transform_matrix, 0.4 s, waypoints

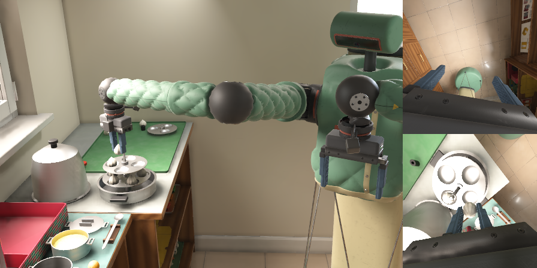R 530 -708 194, 0 0 -100, 9 100 0, 30. L 686 134 322, 0 0 -100, 0 -100 0, 110. Base. Camera 1647 388 830, -77 -52 -36, -54 84 -5
right matrix: -0.996 0.090 0.000 0.530 0.090 0.996 0.001 -0.708 0.000 0.001 -1.000 0.194; gripper: 0.030
left matrix: 1.000 0.001 -0.002 0.686 0.001 -1.000 0.000 0.134 -0.002 0.000 -1.000 0.322; gripper: 0.110
base: 0.000 0.000 0.000

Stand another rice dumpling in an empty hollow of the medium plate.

right matrix: -0.995 0.103 0.003 0.529 0.103 0.995 0.005 -0.709 -0.003 0.005 -1.000 0.136; gripper: 0.029
left matrix: 1.000 0.001 -0.001 0.686 0.001 -1.000 0.000 0.134 -0.001 0.000 -1.000 0.322
